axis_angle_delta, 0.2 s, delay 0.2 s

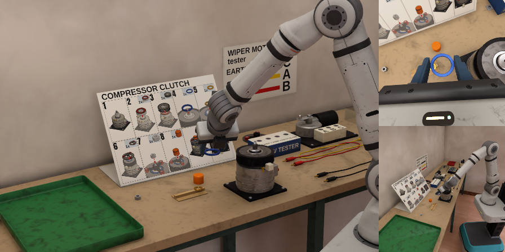R 585 -7 143, 49 -43 -76, -67 -75 0, 46. Base. Camera -374 1388 781, 57 -76 -32, -81 -59 -3

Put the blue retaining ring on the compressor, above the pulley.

position: -6.5 -7.1 4.0; rotation: -0.02 0.16 -0.99 3.1; gripper: 3.7
base: 0.0 0.0 0.0
